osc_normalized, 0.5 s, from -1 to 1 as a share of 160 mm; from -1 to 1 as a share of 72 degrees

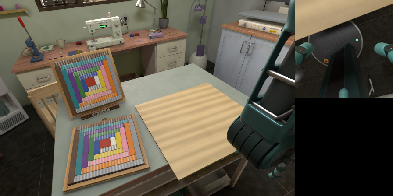R 86 -166 42, 1 0 -100, -92 -40 -1, 115, tips 0 -66 153, 57 33 152, -57 33 152. Base. Camera 73 330 583, 64 -48 -60, -64 -76 -7

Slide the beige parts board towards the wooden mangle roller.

[-0.002, 0.000, -0.139, 0.001, 0.003, -0.001, -0.55, 0.000, 0.000, 0.000, 0.000, 0.000, 0.000, 0.000, 0.000, 0.000, 0.000, 0.000, 0.000]
